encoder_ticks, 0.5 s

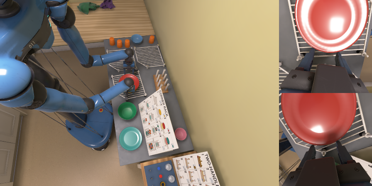R joints -41 17 72 7 -83 -53, 421 122 880, -1 15 -99, 100 8 0, 64. L joints 23 -1 95 9 -97 -107, 403 318 882, 2 -16 -99, -100 -10 0, 64. Torso joints 818. Base. Camera 467 -425 1997, 4 44 -90, 100 6 7
1576,2240,2866,2129,1101,1440,64,2315,2033,3130,2149,949,830,64,818,0,0,2048

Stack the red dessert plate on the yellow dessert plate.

1574,2247,2831,2139,1136,1427,64,2312,2034,3102,2154,973,825,64,818,0,0,2048
